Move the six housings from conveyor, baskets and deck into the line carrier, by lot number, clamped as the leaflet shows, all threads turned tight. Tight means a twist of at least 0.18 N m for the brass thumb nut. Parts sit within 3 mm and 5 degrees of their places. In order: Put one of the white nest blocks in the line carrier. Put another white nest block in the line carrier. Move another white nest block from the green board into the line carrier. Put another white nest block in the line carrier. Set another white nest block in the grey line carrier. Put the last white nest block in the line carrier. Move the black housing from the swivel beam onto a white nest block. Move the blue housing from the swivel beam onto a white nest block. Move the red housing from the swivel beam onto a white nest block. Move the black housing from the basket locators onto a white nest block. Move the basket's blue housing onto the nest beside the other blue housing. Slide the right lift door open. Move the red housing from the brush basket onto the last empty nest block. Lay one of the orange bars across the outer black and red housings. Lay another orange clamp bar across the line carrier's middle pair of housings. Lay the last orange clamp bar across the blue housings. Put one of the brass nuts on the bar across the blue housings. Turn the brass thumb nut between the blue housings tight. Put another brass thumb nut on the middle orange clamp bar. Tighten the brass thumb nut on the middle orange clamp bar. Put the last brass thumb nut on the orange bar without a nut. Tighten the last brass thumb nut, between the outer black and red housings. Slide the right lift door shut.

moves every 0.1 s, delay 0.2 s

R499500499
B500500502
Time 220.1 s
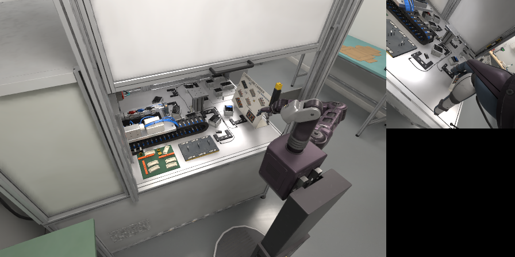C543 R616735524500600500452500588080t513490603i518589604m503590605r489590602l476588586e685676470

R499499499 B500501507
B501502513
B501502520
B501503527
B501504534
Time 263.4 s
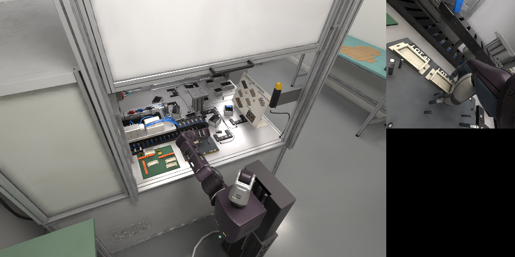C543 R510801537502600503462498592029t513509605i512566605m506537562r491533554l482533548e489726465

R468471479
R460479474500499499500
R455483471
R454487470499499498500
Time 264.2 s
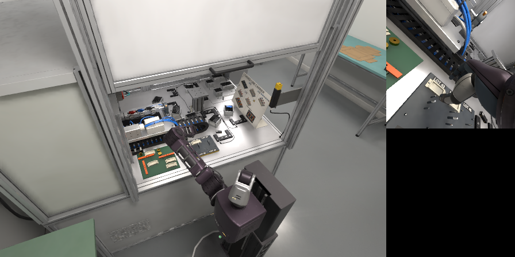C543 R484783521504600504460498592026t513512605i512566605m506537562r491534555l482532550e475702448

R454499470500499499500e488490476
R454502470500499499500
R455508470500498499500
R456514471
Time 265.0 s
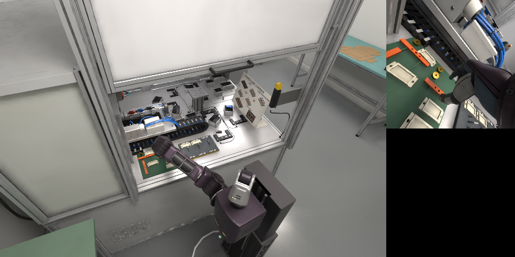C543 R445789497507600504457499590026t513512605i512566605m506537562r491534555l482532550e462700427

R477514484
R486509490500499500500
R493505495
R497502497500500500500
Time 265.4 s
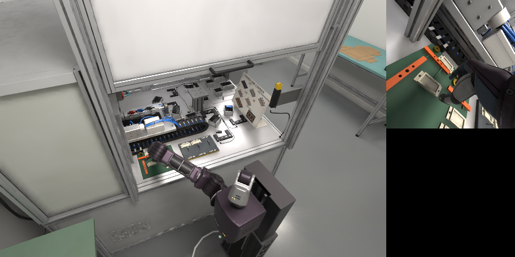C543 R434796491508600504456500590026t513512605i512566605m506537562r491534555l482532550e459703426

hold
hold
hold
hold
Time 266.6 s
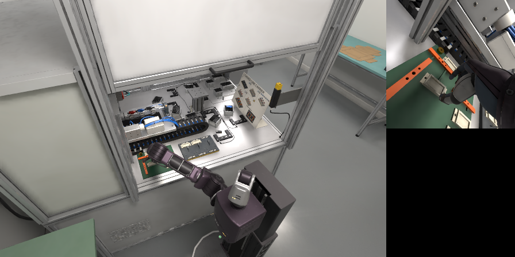C543 R432797490508600504456500590026t513512605i512566605m506537562r491534555l482532550e459705426

R502516500500499500500
R501519500
R501516500
R501511499
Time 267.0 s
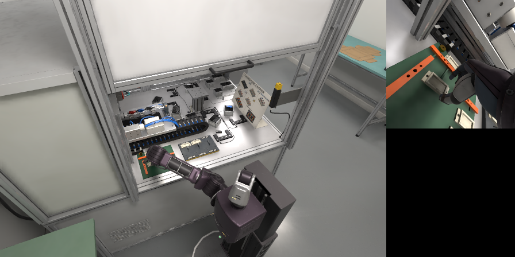C543 R432803490508600504456500590026t513512605i512566605m506537562r491534555l482532550e456710424

R501507499
R501504499
R501501499
hold
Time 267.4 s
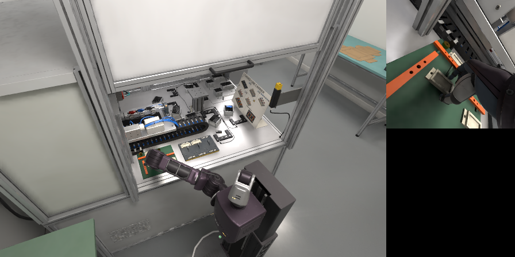C543 R432806490508600504455500590026t513512605i512566605m506537562r491534555l482532550e455715423

hold
Rt499505500i500495500
hold
Ri500494500
Rt500505500i500494500
Rt500505500i500494500
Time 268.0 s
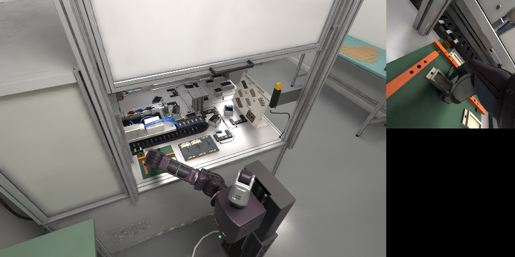C543 R432806490508600504455500590021t512516605i512564606m506537562r491534555l482532550e454715423

Ri500493500
Rt501500500i501492500
Ri501492499
Rt501502499i501494499
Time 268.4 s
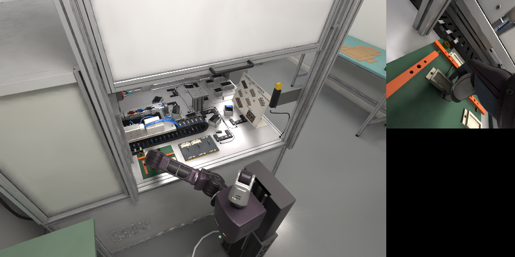C543 R433806490508600504455500590017t512519605i512560606m506537562r491534555l482532550e454715423

Rt500510498i501491498
Rt500516496i502487496m500500497r500500498l501501498
Rt501519495i503483494
R501495499r500500497
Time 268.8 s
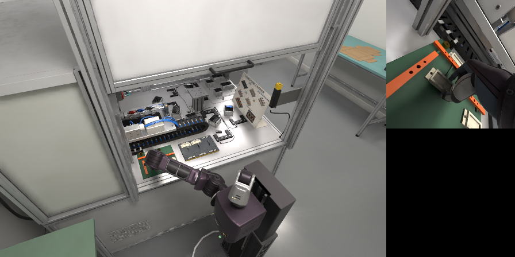C543 R432806490508600504455500590016t513519605i512557606m506537562r491534555l482533550e454715423

R501484499t502517496i503483495m500500497l500500498
R507475504r500500498l500500498
R518470512501500502500m500500497r500500498
R530472520501500503500e508485507
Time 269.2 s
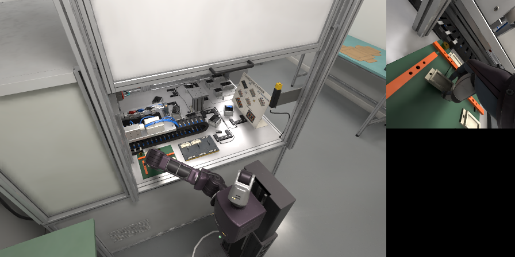C543 R432804490508600504455500590014t512520604i513557605m506537559r491534553l482533547e455712424

R537476526501500504500m500500497r500500498l500500498
R542480530500500504500
R543482530500499504500
R544483529500499503500m500501498r500501498l500501498
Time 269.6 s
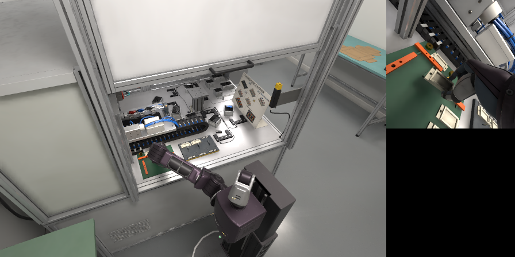C543 R445792499504600505455497589014t512520604i513557606m506537555r492533550l482533545e460705428

R546486528500500502500
R547490527500501502500e517502529
R549493526499501501500
R549494525499500501500r500501499l500501500
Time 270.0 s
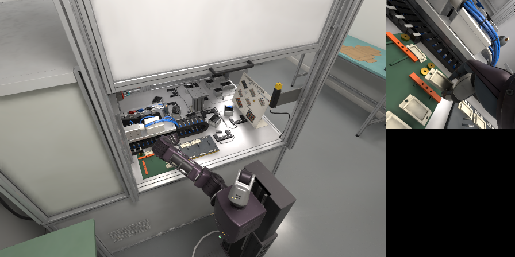C543 R460786509500600504455496589015t512520604i513557606m506538553r492534549l482534543e463704435

R549494525499500501500
R548495525499501501500
R549496524499501500500
R549498524499502500500
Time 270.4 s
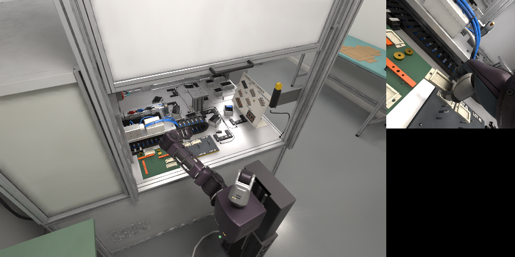C543 R482784521498600502455497589015t512520604i513557606m506538553r492535548l481535543e473709449

R548501523499502499500
R548505523500503498500
R549507523501503498500
R548508522501503498500
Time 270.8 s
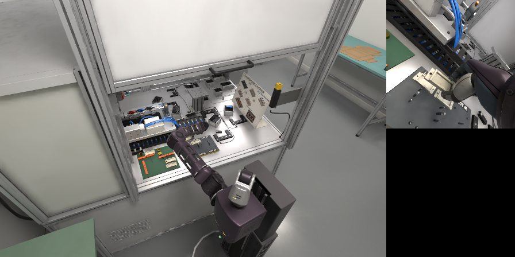C543 R502783531499600500457499591015t512520604i513557606m506538553r492535547l481535543e482719460

R547509522501504497500t503517496r500501499
R543514519
R535522515501503498500
R523525510
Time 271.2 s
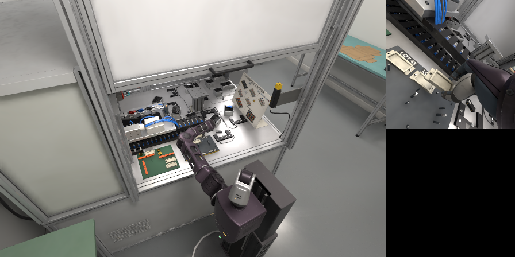C543 R519787540502600500461500592015t513520605i513557606m506538553r492535547l481535543e491729467

R510523504
R502517500
R499510498
R499504498
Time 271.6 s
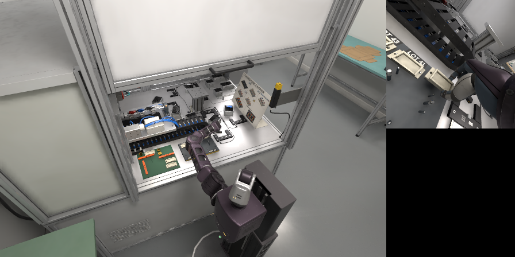C543 R530797545504600501463501593015t514520605i513557606m506538553r492536547l481535543e501739471

hold
hold
hold
hold
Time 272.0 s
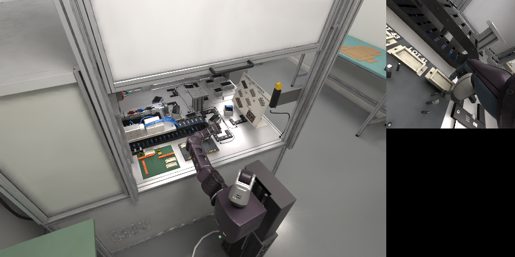C543 R530799545504600501464500593015t514520605i513557606m506538553r492536547l481535543e502740471

hold
hold
hold
R498499498
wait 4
R501501499
R502504500501499500500
R501505500
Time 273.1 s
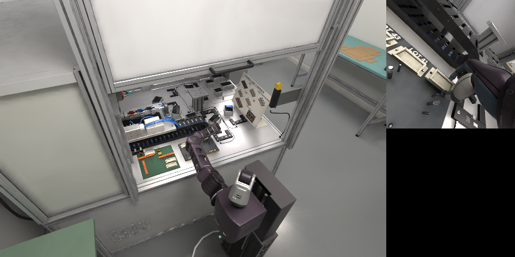C543 R529799544504600501463500593015t514520605i513557606m506538553r492536547l481535543e501739471

R500505499
R500504499
R500504499
R499504498
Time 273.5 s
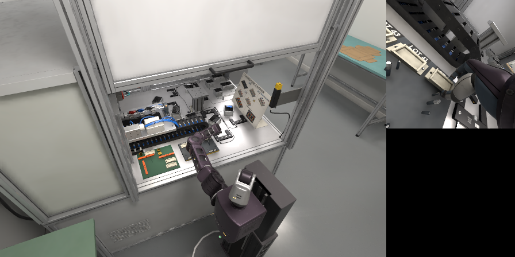C543 R530801545504600502463500593015t514520605i513557606m506538553r492536547l481535543e502740471

R499504498
hold
hold
hold
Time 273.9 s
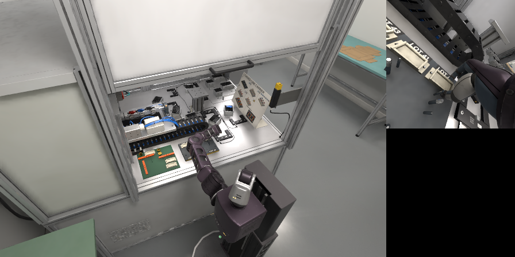C543 R530803545504600502463500593015t514520605i513557606m506538553r492536547l481535543e503741471

Rt500512497i501488497
Rt500503499i500496499
R500500499t500499500i500501500
R500500499t501497500i501504500
Rt501495500i501506500
Rt499495500i500507500m500499504r500499501l500500502
Rt499495500i500507500m500500505r500498505l501498504
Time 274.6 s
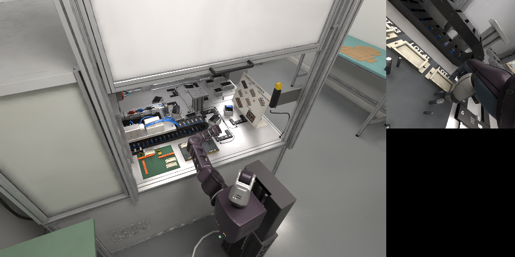C543 R530803545504600502463500593018t514517605i513559605m506538553r492536547l481535543e503741471

Ri499506500m500500505r500499504l501498505
R500498498t499497500m499500505r500499503l500499503
R500488498m499499504r500499505l500500502
R498477497t499501500m500499504l500499503
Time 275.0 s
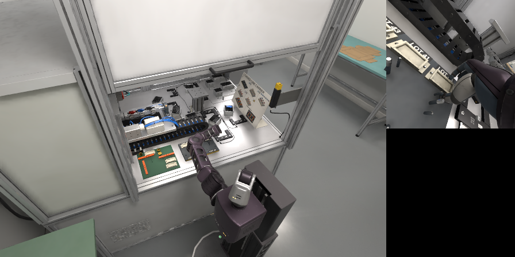C543 R530803545504600502463500593026t513513605i513566605m506538558r492534551l482533547e503741471

R494466493t500508499i500494499m500499502r500500503l501499502
R488463487500498500500t500501500i500499500m500500501r500500501
R479469476500497500500t501506499i501494499
R470478466500496500500t500498500i500500501
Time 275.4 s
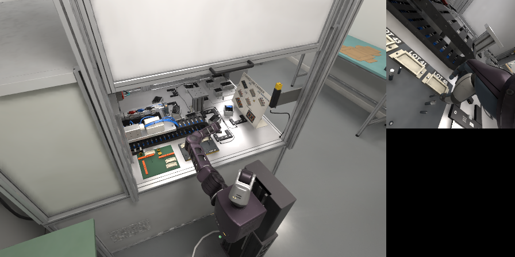C543 R528794543504600502462499593022t512516604i512564605m505536562r492533555l482533550e500738470

R464484460499495501500
R463486459499495501500e469460476
R464487460499495500500
R464487459499495500500
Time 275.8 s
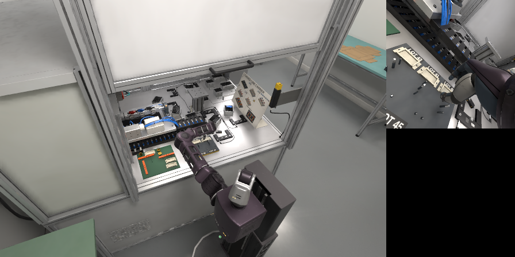C543 R515784529503600503457499590022t513515604i513564606m505537562r492533555l482533550e483721461

R464488459498494500500
R464488460498494500500
R464488460499495501500
R464487460499495501500
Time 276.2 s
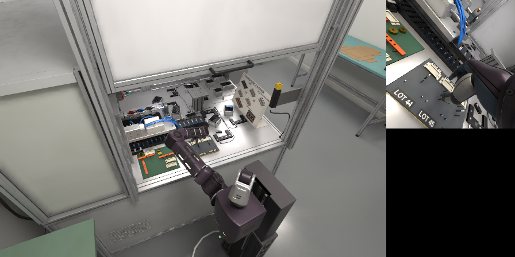C543 R500779513502600502450499587023t513515604i513564606m505537562r492533555l482533550e473707449

R464487460499495500500e484476461
R464487459499494500500
R464487459499494501500
R465487460499495501500
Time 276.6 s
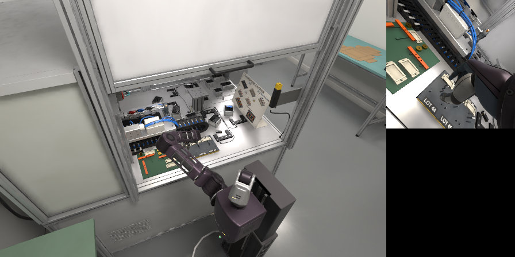C543 R485774497501600502444499583023t513515604i513564606m505537562r492533555l482533550e466698433

R464487460499495500500
R465488460499495500500
R465488460499495501500e498487454
R465487461499495501500e501487454
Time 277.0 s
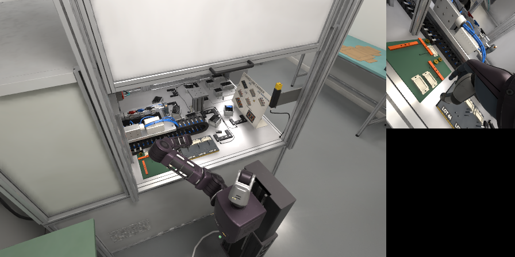C543 R471770482501600501438500579023t513515604i513564606m505537562r492533555l482533550e461692414

R465487461499495501500e504489454
R465487461499495501500e505491455
R465487461500495501500e508493456
R466487461500495500500
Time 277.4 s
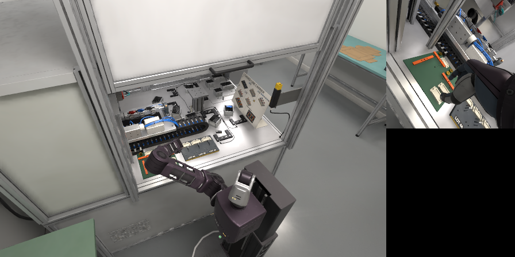C543 R458765468500600500434500575023t513515604i513564606m505537562r492533555l482533550e462688399

R467488462499495500500
R470489466499495501500
R477491473499496501500
R484494481500497501500
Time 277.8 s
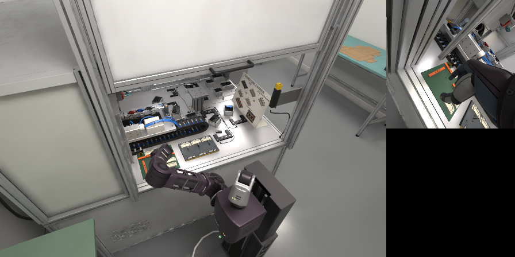C543 R444760453500600500429500570023t513515604i513564606m505537562r492533555l482533550e465686381

R492496490
R497498496
hold
hold
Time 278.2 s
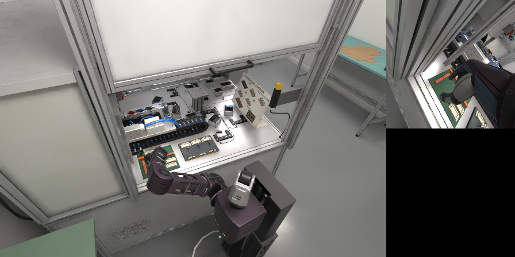C543 R437758446499600500427499568023t513515604i513564606m505537562r492533555l482533550e468686373

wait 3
R503500500
hold
hold
R501499500
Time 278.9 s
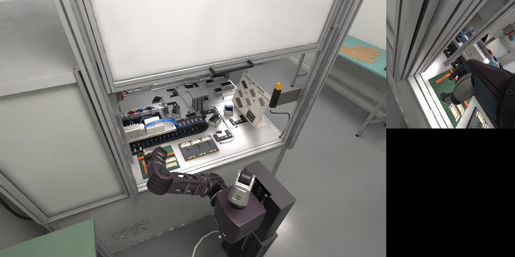C543 R438758446498600500427499568023t513515604i513564606m505537562r492533555l482533550e468686373

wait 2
B496503495
B487511483
R503498499500500500500 B476521468
B467529454
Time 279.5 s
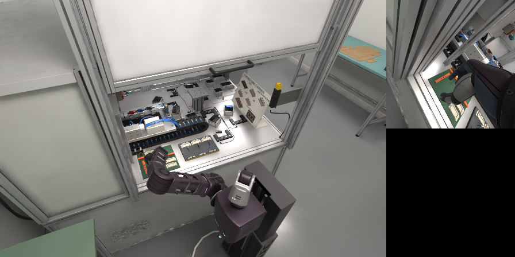C543 R439759448499600500427499569023t513515604i513564606m505537562r492533555l482533550e471686375

B461534446
B459536444
B461535447
B469528457
